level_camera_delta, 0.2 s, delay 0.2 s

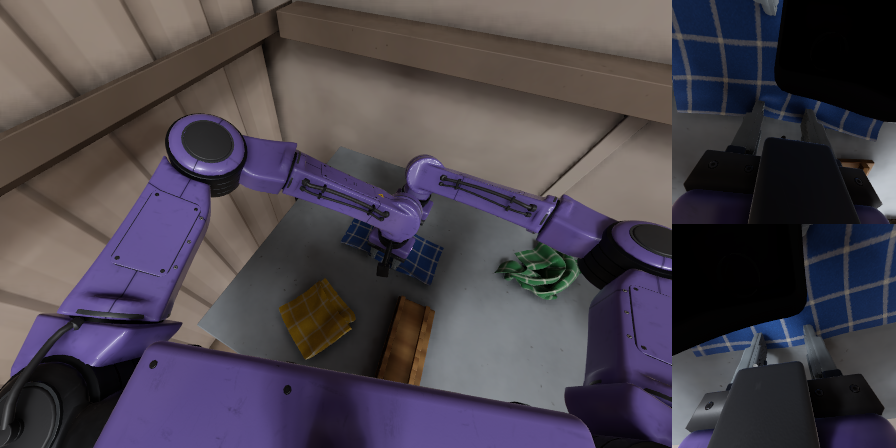R 190 584 380, -2 100 -3, -86 0 52, 50. L 131 583 284, 4 100 6, 85 0 -52, 50. Base. Head 9 56. Camera 601, 0 83 56, 100 0 0

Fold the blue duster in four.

R500503500500500500500 L500504500500500500500 E500499
